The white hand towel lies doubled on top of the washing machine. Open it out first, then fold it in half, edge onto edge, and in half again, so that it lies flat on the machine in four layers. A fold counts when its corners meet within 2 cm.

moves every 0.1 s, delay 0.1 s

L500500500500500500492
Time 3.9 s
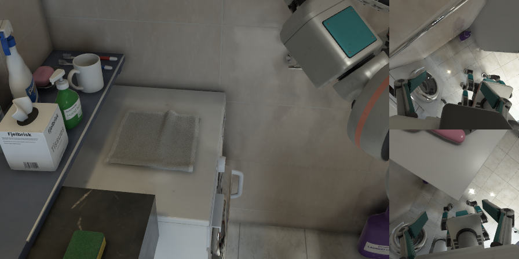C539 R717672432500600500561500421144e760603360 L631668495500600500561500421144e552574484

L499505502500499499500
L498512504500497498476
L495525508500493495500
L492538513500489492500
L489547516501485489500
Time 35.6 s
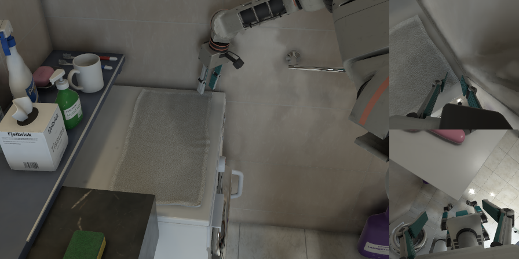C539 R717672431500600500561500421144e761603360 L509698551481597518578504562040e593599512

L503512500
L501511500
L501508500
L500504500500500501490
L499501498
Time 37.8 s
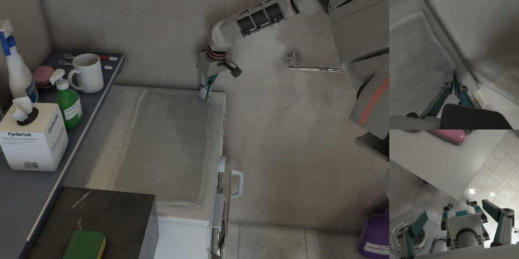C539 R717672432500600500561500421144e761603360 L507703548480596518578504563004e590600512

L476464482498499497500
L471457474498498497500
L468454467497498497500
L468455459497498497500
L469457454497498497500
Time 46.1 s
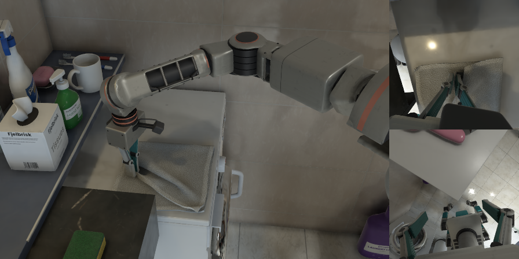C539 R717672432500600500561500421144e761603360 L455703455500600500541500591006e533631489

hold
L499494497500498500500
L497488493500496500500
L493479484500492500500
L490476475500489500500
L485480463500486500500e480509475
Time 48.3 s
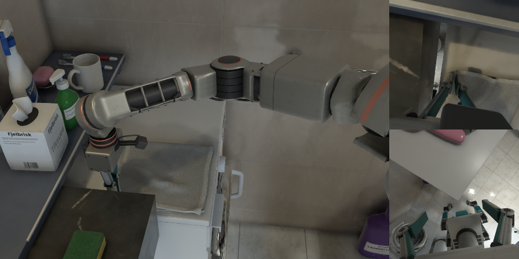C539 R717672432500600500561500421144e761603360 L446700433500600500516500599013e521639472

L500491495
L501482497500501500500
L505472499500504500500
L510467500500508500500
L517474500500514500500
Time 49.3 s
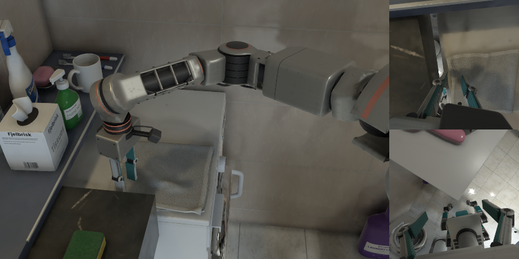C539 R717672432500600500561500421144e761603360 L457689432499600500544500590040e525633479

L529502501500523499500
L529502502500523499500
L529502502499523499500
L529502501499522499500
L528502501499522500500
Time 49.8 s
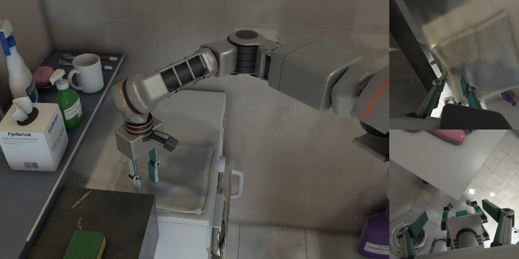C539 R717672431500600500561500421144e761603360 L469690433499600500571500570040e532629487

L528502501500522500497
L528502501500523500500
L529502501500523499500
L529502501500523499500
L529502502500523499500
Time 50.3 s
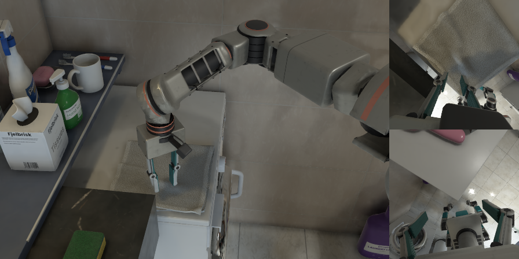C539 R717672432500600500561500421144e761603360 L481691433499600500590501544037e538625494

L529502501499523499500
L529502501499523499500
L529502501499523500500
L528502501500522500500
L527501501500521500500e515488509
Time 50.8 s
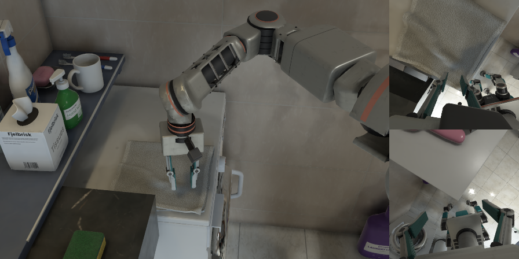C539 R717672432500600500561500421144e761603360 L493691433499600500599501512037e545621499

L524501501500520499500e513487507
L520501501500516499500e510490506
L514501501500512499500e507492503
L509501501e504496502
L504500500e502498501
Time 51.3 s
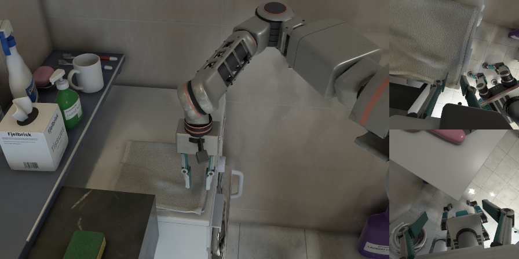C539 R717672432500600500561500421144e760603360 L501692434499600500599501487037e550617502

hold
hold
hold
L498506499500501500500
L496512498500502500500
L494519497500503500500
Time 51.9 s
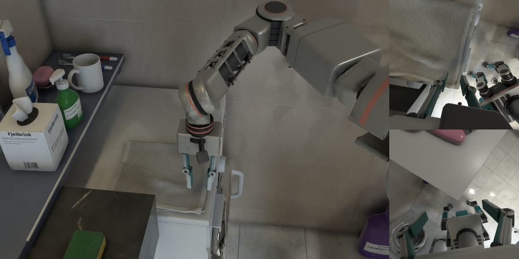C539 R717672431500600500561500421144e761603360 L502693434500600500599500486037e550617502

L493522497500503500500
L495521497
L497517498499502500500
L499514499
L499511500
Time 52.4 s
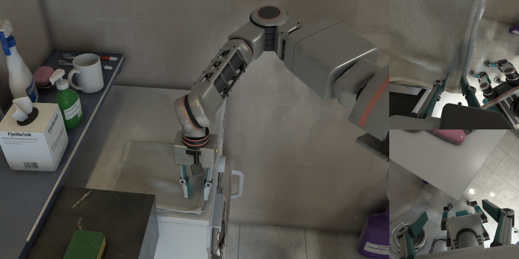C539 R717672432500600500561500421144e761603360 L500701433500600500598500482037e547619500

L500508500
L500504500500500500490
L498502500
L496502501500500500490
L495502501500500500490
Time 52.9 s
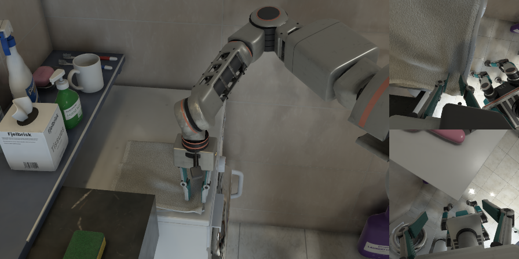C539 R717672431500600500561500421144e761603360 L499703433500600500598500482027e547619500

L494501501500500500490
L494501501500500500490
L493501501500500500491
L494501501500500500494
L494501501500500500495
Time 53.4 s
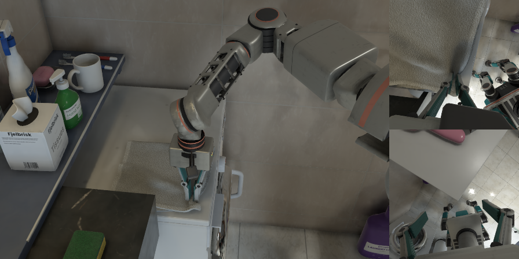C539 R717672432500600500561500421144e761603360 L497703433500600500598500482008e546620500

hold
hold
hold
hold
L496493501
L492484501
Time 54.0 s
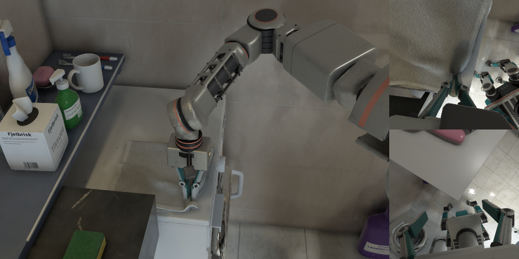C539 R717672431500600500561500421144e761603360 L496703433500600500598500482007e546620499

L484471502
L476461503500499500500
L464457505
L453459506
L443470506501499500500
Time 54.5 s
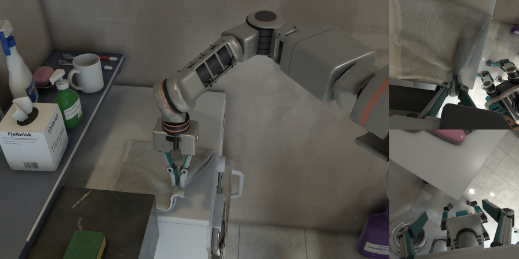C539 R717672432500600500561500421144e761603360 L487690435500600499598500482007e544621498

L438483507
L438502507501499501500
L442517507
L453528506
L465531505
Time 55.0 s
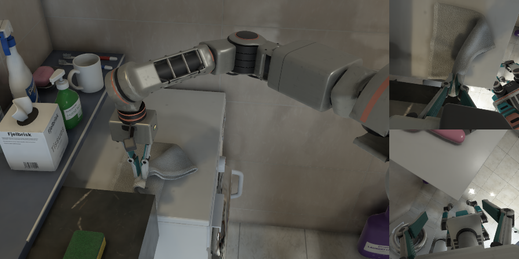C539 R717672432500600500561500421144e761603360 L462687437501600499599499483007e531629487

L477530503
L485526502
L492517501
L496509501
hold
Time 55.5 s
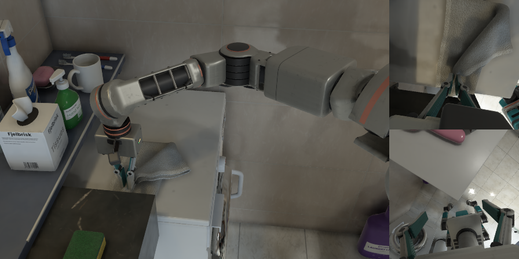C539 R717672432500600500561500421144e761603360 L454697438500600500599500483007e527634481

hold
hold
L497499500500500500532
L493498500
L486497499
L481497499
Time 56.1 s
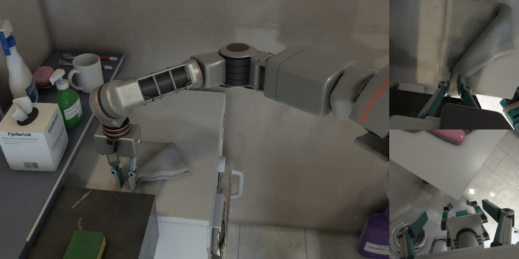C539 R717672432500600500561500421144e761603360 L453697438500600500599500483029e526635480

L483491500
L490484501
L504475505500501501500
L517472510500503502500
L533478517501505502500
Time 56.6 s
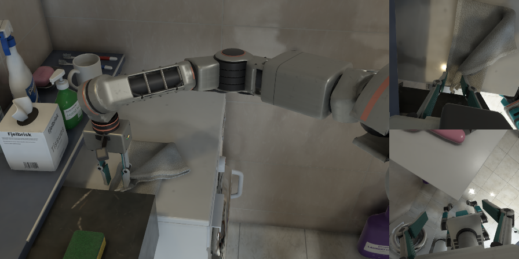C539 R717672431500600500561500421144e761603360 L448693438500600500599500483040e523635476

L546489522501507502500
L556498525501508502500
L560503526501509502500
L561504526500509502500
L560505525500509502500
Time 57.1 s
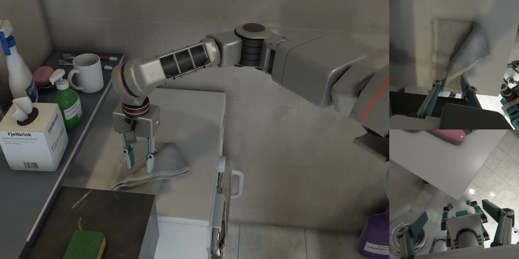C539 R717672432500600500561500421144e761603360 L466687447495600502596505474040e538625494

L557505524500508502500
L552504522500507501500
L541503518500506501500
L530502513500505500500
L517502507
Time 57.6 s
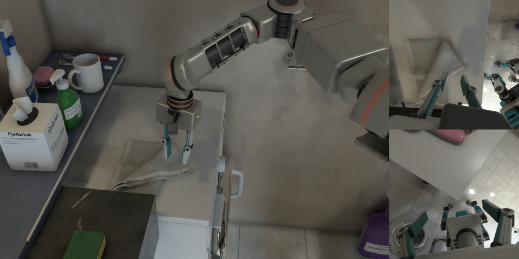C539 R717672432500600500561500421144e761603360 L488689457492600503593509463040e559612506

L508501503
hold
hold
hold
L500507501
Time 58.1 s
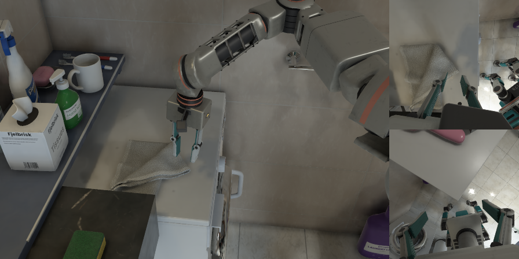C539 R717672432500600500561500421144e761603360 L493689459492600503592509461040e563610508

L500515502500499500500
L501524502
L501529502
L501526502500499501500
L500521501
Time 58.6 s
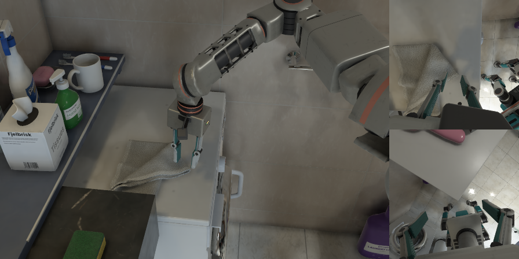C539 R717672432500600500561500421144e761603360 L493697459492600503592508462040e562611508

L500516501
L500513500
L500509501
L500505500500500500491
L498501501
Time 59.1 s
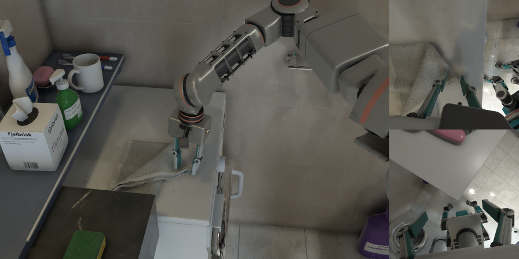C539 R717672432500600500561500421144e761603360 L493703460491600503592509462040e561613507

L496500502500500500480
L494500502
L494500502500500499490
L494499502500500500490
L494500503500500500494
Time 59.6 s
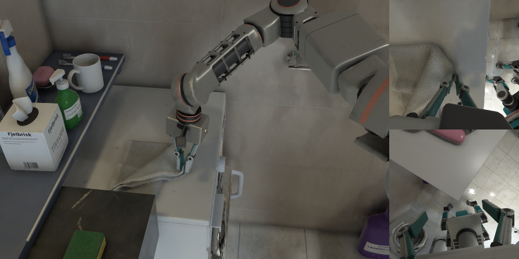C539 R717672432500600500561500421144e761603360 L491703460492600503592509462009e561613507

L494500503500500500495
L494500502
hold
hold
L499500501500500500490
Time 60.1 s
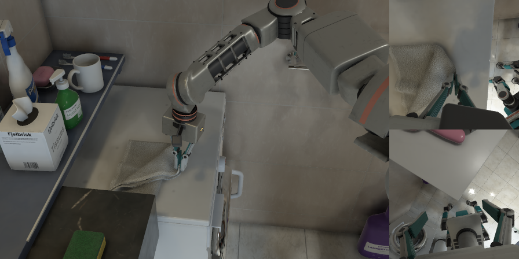C539 R717672432500600500561500421144e761603360 L489703461492600503592509462004e559614507

hold
hold
hold
L498493501
L495483503500501500500
L489469507500503499500
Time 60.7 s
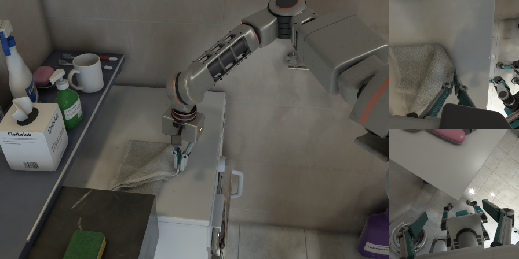C539 R717672432500600500561500421144e761603360 L488703461492600503592509462004e559614507

L483458511499504498500
L475452517499505497500
L467452522499505497500
L458460528499505497500
L451472532499506498500
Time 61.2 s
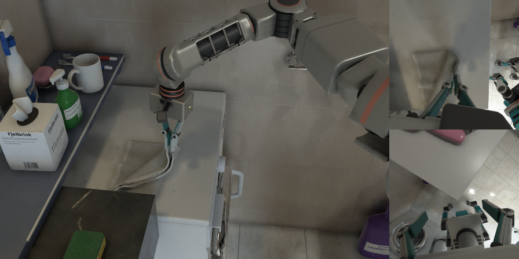C539 R717672432500600500561500421144e761603360 L481686466494600502590506458004e558613506

L447491535499506498500
L447508535499507498500
L453525531500506498500
L462535526500505499500
L472538519501504500500
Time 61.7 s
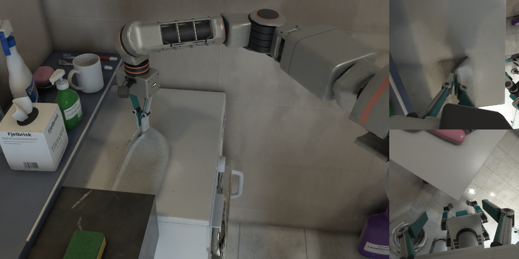C539 R717672432500600500561500421144e761603360 L460682480499600499587500450004e543621498

L480536514
L487532509
L491527507
L495517504
L497509502
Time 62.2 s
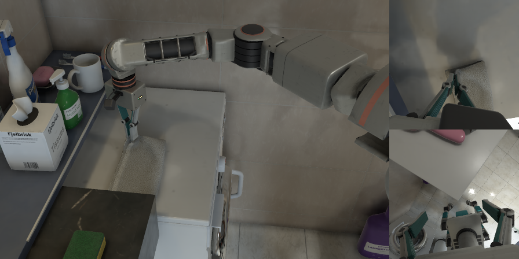C539 R717672432500600500561500421144e761603360 L451697486500600500585500447004e535628491

hold
hold
hold
L500499500500501499536
L499498501
L497497502
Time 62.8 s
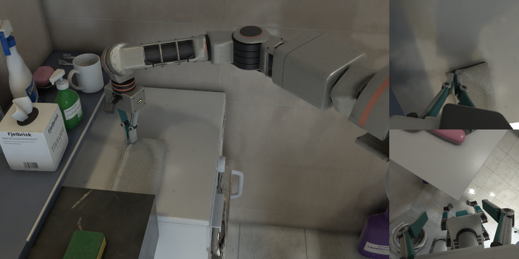C539 R717672432500600500561500421144e761603360 L451699486499600500585501447004e535628491

L496497502500500500500
L497491502
L498484500
L500472496500498500500
L502464489501496500500
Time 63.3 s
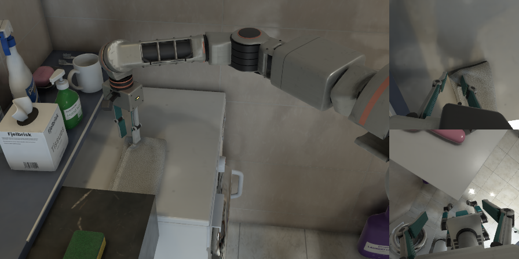C539 R717672432500600500561500421144e761603360 L450696487500600500585500447040e534629490

L505461475502491499500
L509464461504486499500
L512470450505482498500
L513474446505480498500
L513476445505479497500
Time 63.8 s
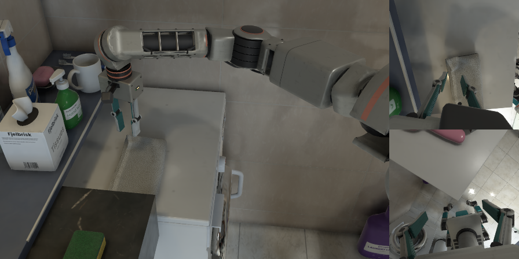C539 R717672432500600500561500421144e761603360 L452682476500600504591501459040e534627490

L513476445505479497500
L512478447505481497500
L511480453505483498500
L509484462503486498500
L507488472502490499500
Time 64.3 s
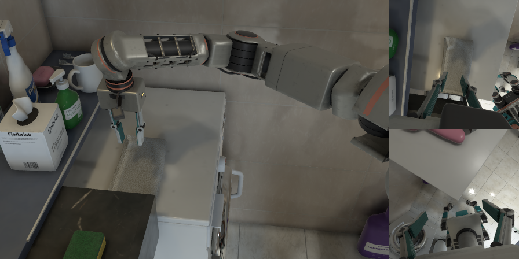C539 R717672431500600500561500421144e761603360 L458672454501599512599501486040e529628484

L504494484501494499500
hold
hold
L500500500
hold
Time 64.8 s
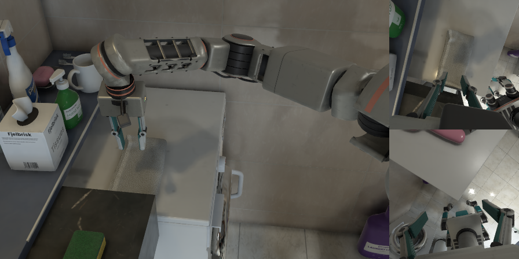C539 R717672432500600500561500421144e761603360 L459669446501599514600500496040e527628481

hold
hold
hold
hold
hold
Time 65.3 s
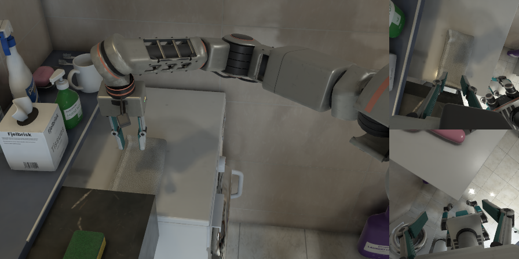C539 R717672432500600500561500421144e761603360 L459669446501599514600500496040e527628481

hold
hold
hold
hold
hold
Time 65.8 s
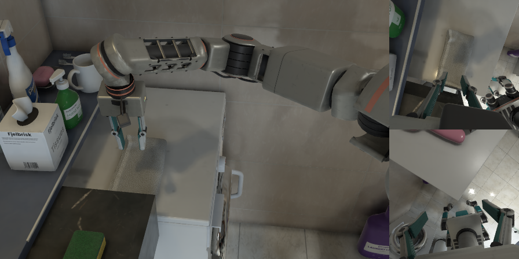C539 R717672432500600500561500421144e761603360 L459669446501599514600500496040e527628481

done
